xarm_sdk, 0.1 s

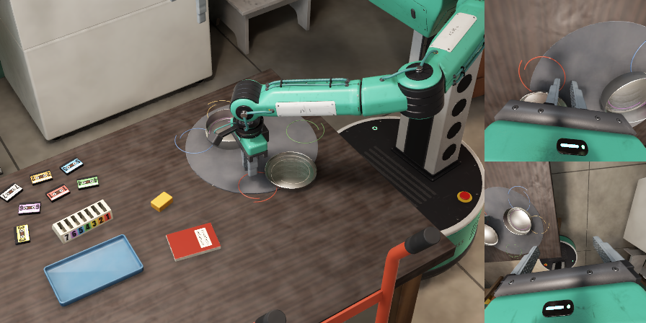R 639 -227 257, 0 0 -100, 0 -100 0, 110. L 717 124 22, -1 0 -100, -24 -97 0, 22. Camera 1527 1210 1393, -42 -57 -71, -80 60 -2
right.set_servo_cartesian([638.8, -226.8, 257.1, -180.0, 0.1, 0.0])
right.set_gripper_position(850)
left.set_servo_cartesian([717.0, 123.7, 22.1, 179.9, 0.6, -13.8])
left.set_gripper_position(170)

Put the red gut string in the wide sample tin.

left.set_servo_cartesian([717.2, 124.0, 18.1, 179.7, 0.2, -13.8])
